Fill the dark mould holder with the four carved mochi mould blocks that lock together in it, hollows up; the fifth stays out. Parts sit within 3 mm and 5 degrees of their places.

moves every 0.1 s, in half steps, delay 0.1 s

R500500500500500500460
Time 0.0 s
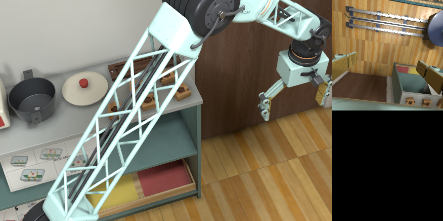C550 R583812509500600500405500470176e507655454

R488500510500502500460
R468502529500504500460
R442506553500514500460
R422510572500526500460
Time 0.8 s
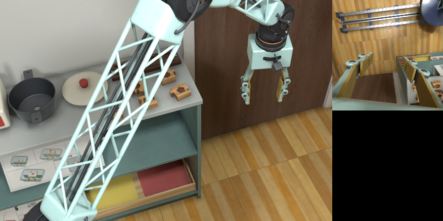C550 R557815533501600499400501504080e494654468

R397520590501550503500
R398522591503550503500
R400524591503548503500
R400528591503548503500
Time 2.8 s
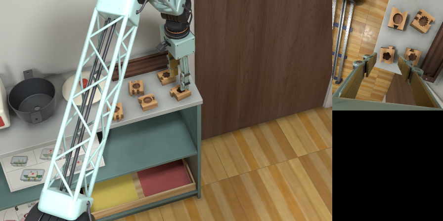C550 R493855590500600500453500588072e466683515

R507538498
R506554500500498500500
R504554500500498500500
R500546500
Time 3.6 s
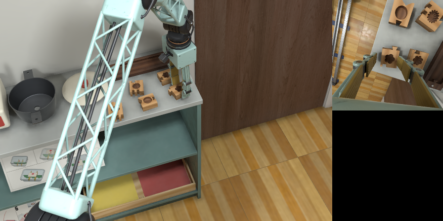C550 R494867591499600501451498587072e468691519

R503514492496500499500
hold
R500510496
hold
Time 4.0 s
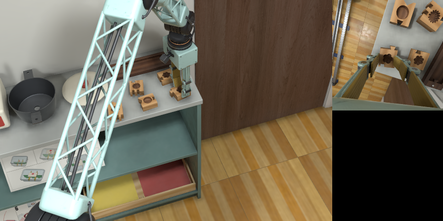C550 R495867590499600502451498587048e469691519

hold
hold
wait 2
R496510499
R496498499
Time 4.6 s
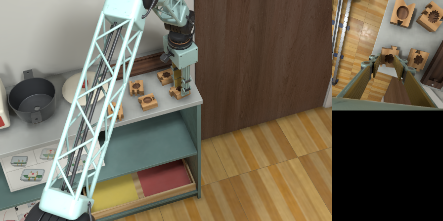C550 R495866590499600502451498587044e469690518

R496486500
R496476500496500499530
R499474502
R499480502
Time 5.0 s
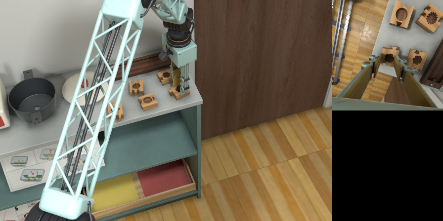C550 R494864590500600500451499587042e468689518

R499490502500500500500
hold
hold
hold
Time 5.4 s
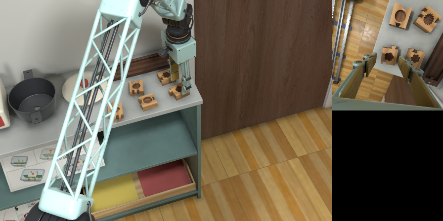C550 R494861590500600500451500587072e467687517

hold
hold
R496518505
R493534508
R493544506
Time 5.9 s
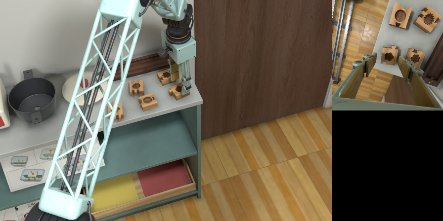C550 R494861590500600500451500587072e467688518

R497532501
R501518498
R500510500
hold
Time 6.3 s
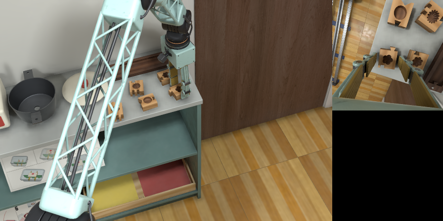C550 R493869591500600500451500587072e467693521

hold
hold
R500500500500502500470
hold
R500500500500500500500
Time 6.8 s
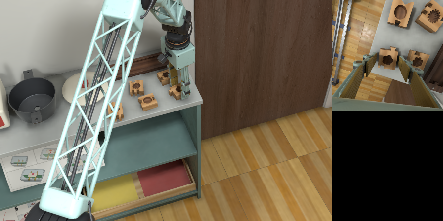C550 R493869591500600500452500588070e467693521

hold
hold
hold
hold
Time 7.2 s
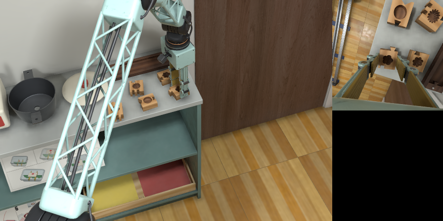C550 R493869591500600500452500587054e467693521

hold
R500476500
R497450501500498500500
R479432511500482500500
R457438525498462499500
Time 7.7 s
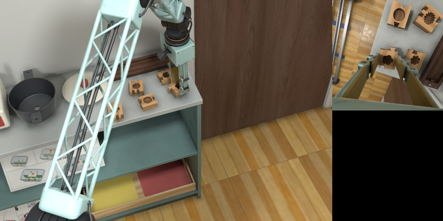C550 R492862591500600501450499587054e467690519

R443458532498438499500
R443476534498420499500
R446494531499410502500
R446496531499408502500
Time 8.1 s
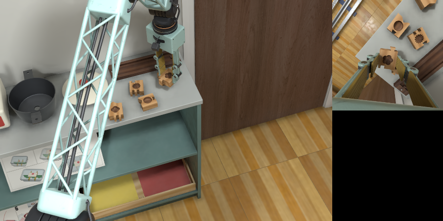C550 R480854599500600500412501547054e457686519

R447498529501410503500
R446500531502410501500
R446502531502408501500
R446502531500408500500
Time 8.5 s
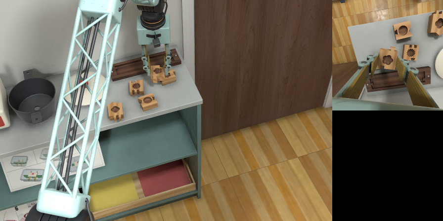C550 R471854604500600500400500492054e452687522

R446500531500410500500
R446500531501410503500
R447500529501410503500
R448500532501408503500
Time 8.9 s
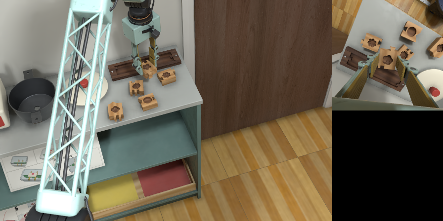C550 R458854611500600499432500427054e443690526

R446500531502410501500
R446502531502410501500
R446502531502408501500
R443508532502412501500
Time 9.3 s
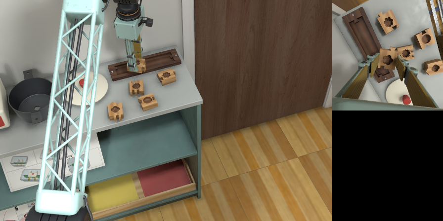C550 R448854617500600499483500402054e438693528

R437518537502430501500
R436530536502452501500
R454540528500474500500
R476538514
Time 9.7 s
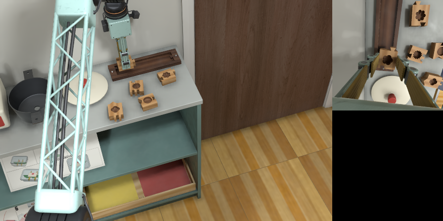C550 R435860624501600499529498404054e428701533

R494524504
R500508500
hold
hold
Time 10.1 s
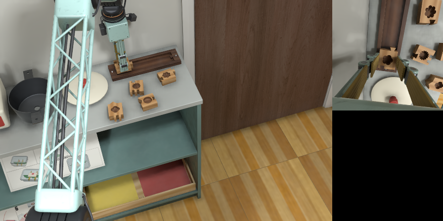C550 R434863625501600500530500404054e428703535

R501502498
R500506500
R502510501
R502514501
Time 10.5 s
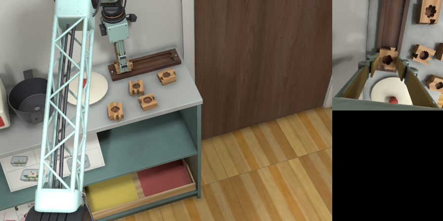C550 R434864625500600500529500404054e428703535

R500516500
R500516500
R500510500
R500504500502500501500
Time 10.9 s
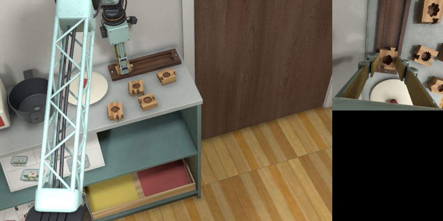C550 R434867625500600499529499404054e428706536

hold
hold
R500502500498500499518
hold
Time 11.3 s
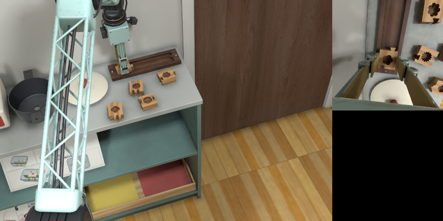C550 R434867625500600500529500404054e429705535

hold
hold
hold
hold
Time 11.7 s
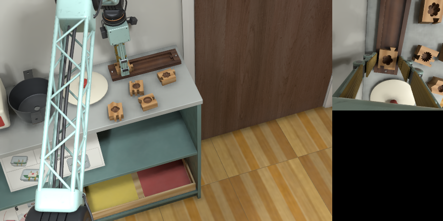C550 R434867625500600500529499404072e428706536

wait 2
R500476500
R501452496500504500500
R507436486502522501500
R515444471500544500500
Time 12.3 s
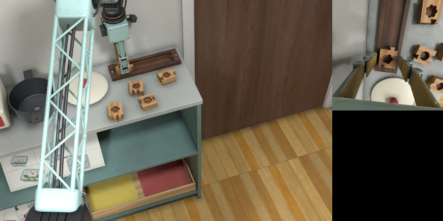C550 R435861624501600500527500404072e429700533

R520460463499566502500
R523476461497580501500
R523490460497588501500
R522494459497588501500
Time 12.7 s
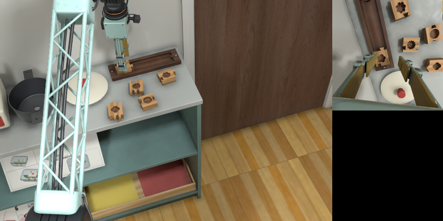C550 R439854617500600501478501402072e432691527

R522496457498588499500
R523498460498588499500
R524502458497590501500
R524504458497588501500
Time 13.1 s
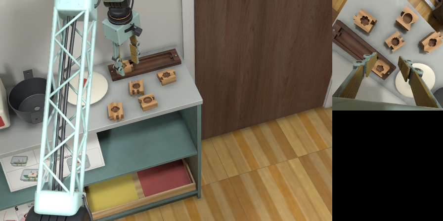C550 R443853610500600501430501429072e434686524

R525508456497586501500
R522514457498580499500
R519526465498552499500
R513532477498520499500
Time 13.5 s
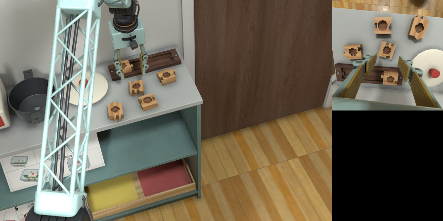C550 R448855600500600501401500488072e438683521

R507524488
R502508494498500499500
R500500500
hold
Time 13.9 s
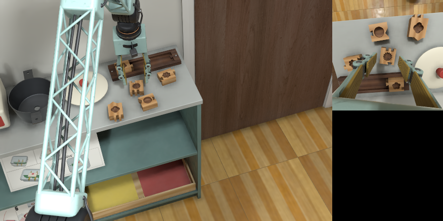C550 R450859597500600500400500492072e439684522

hold
hold
R500522500
R500542500500498500500
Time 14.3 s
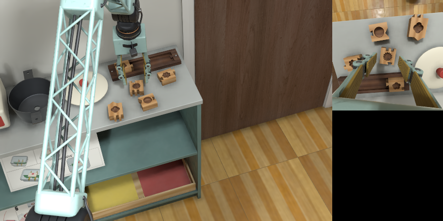C550 R450860598500600500400500492072e439685523

R500552500
R498538499
R500520500
R500510500
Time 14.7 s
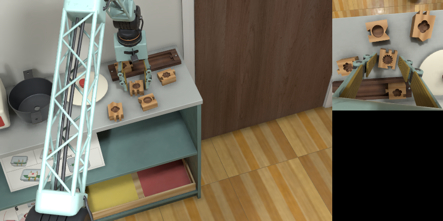C550 R449868597500600500400500491072e439690526

hold
hold
hold
R500500500500500500470
hold
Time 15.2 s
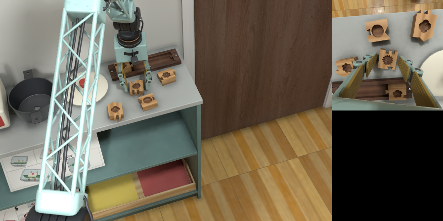C550 R450869597500600500400500491072e439691526

hold
hold
hold
hold
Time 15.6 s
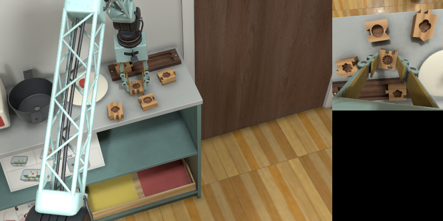C550 R450869597500600500400500491054e439691526

hold
hold
R500472500
R499446502500496500500
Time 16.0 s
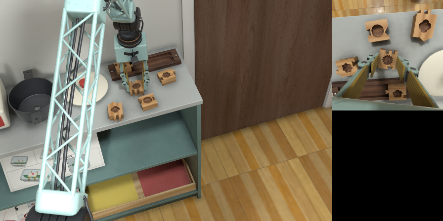C550 R450868598500600500400500491054e439690526

R499432515500478500500
R500446530498456499500
R500466540498434499500
R500478540498420499500
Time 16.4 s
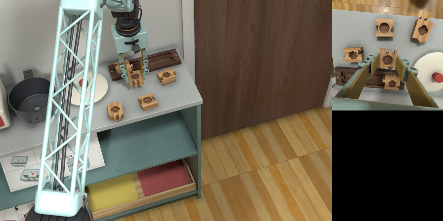C550 R449857601500600500404500471054e438685523

R500492540500414500500
R500496540502414501500
R500498540502414501500
R500498540502412501500
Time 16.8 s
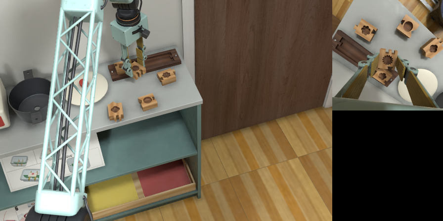C550 R449855610500600499445499416054e438690526

R499498542502412501500
R500500540502414501500
R501504545502418501500
R500506553503428499500
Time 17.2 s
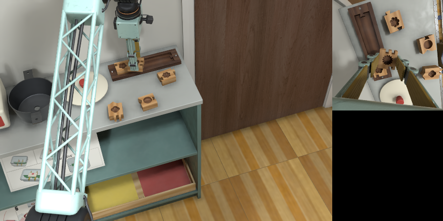C550 R449855619500600499504499400054e438696529

R500512558503444499500
R499522549504470500500
R500526534504490501500
R500516517
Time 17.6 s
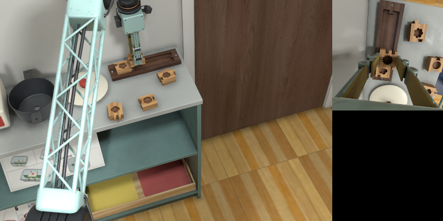C550 R449858628500600498530498405054e437703534

R500506504
hold
hold
R500504500
